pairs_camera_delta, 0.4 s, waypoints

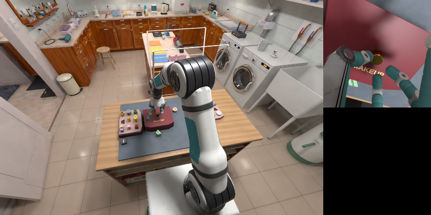R -29 26 913, 0 66 75, 95 24 -22, 31, tips 0 -23 147, 111 -36 131, 13 19 147, -14 19 146, -111 -36 131. Base. Camera 839, 0 -66 -76

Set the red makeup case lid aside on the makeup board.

position x=+0 y=+19 z=+22 rotation rx=+0.1 ry=+0.0 rz=+0.0 grip=-4 thumb thumb_x=+0 thumb_y=+4 thumb_z=+0 index index_x=+2 index_y=-1 index_z=-2 middle middle_x=-2 middle_y=-2 middle_z=+0 ring ring_x=+1 ring_y=-3 ring_z=+0 little little_x=-1 little_y=+0 little_z=-2 | base forward=+0 left=+0 turn_left=+0.0
